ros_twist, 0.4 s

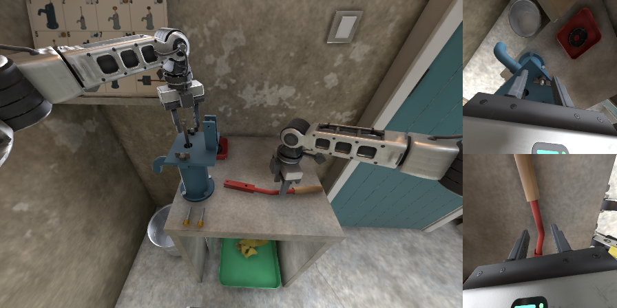R 475 -142 54, 0 -1 -100, -99 -16 0, 44. L 554 160 228, 0 1 -100, 58 -82 0, 48. Base. Head 3 41. Camera 124 4 495, 75 4 -66, 5 -100 0

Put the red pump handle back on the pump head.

right_twist: {linear: {x: 0.000, y: 0.000, z: 0.000}, angular: {x: 0.00, y: 0.00, z: 0.00}}
right_gripper: {position: 0.044}
left_twist: {linear: {x: -0.009, y: -0.022, z: -0.006}, angular: {x: 0.01, y: 0.00, z: 0.16}}
left_gripper: {position: 0.048}
cmd_vel: {linear: {x: 0.000, y: 0.000}, angular: {z: 0.000}}
head: {pan: 0.00, tilt: 0.00}
